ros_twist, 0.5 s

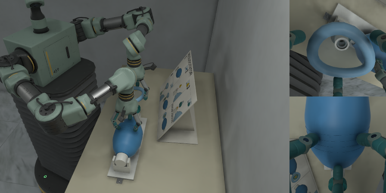R 527 -100 145, 0 0 -100, -98 21 0, 66, tips 0 -41 147, 35 20 147, -35 21 146. L 479 52 196, 0 0 -100, 98 -21 0, 105, tips 0 61 147, 53 -31 147, -52 -29 147. Base. Camera 918 -710 881, -35 69 -63, 89 46 1

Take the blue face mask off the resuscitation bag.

right_twist: {linear: {x: -0.001, y: 0.000, z: -0.008}, angular: {x: 0.01, y: 0.00, z: 0.00}}
right_gripper: {position: 0.066}
right_thumb: {thumb_x: 0.000, thumb_y: 0.000, thumb_z: 0.000}
right_index: {index_x: 0.000, index_y: 0.000, index_z: 0.000}
right_middle: {middle_x: 0.000, middle_y: 0.000, middle_z: 0.000}
left_twist: {linear: {x: -0.001, y: 0.000, z: 0.000}, angular: {x: 0.00, y: 0.00, z: 0.00}}
left_gripper: {position: 0.095}
left_thumb: {thumb_x: 0.000, thumb_y: -0.005, thumb_z: 0.000}
left_index: {index_x: -0.008, index_y: 0.005, index_z: 0.000}
left_middle: {middle_x: 0.006, middle_y: 0.003, middle_z: 0.000}
cmd_vel: {linear: {x: 0.000, y: 0.000}, angular: {z: 0.000}}
